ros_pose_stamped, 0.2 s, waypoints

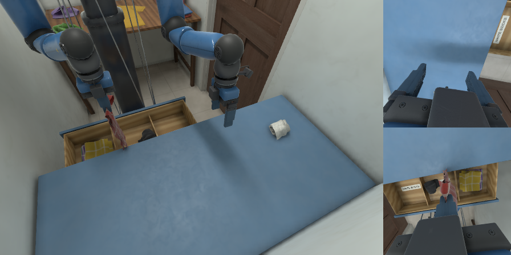R 344 -91 962, 7 0 -100, 0 -100 0, 2. L 522 264 959, 14 -1 -99, -99 7 -14, 87. Base. Camera 868 -17 1444, -55 27 -79, 41 91 2
right_pose: {position: {x: 0.3436, y: -0.0911, z: 0.9617}, orientation: {x: 0.999, y: -0.001, z: 0.035, w: 0.002}}
right_gripper: {position: 0.0024}
left_pose: {position: {x: 0.5224, y: 0.2637, z: 0.9589}, orientation: {x: -0.679, y: 0.730, z: -0.052, w: 0.050}}
left_gripper: {position: 0.0869}
base: {forward: 0.0000, left: 0.0000, turn_left: 0.000}

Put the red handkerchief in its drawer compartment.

right_pose: {position: {x: 0.3251, y: -0.0917, z: 0.9559}, orientation: {x: 1.000, y: -0.001, z: 0.026, w: 0.002}}
right_gripper: {position: 0.0000}
left_pose: {position: {x: 0.5224, y: 0.2636, z: 0.9589}, orientation: {x: -0.679, y: 0.730, z: -0.051, w: 0.051}}
base: {forward: 0.0000, left: 0.0001, turn_left: 0.000}
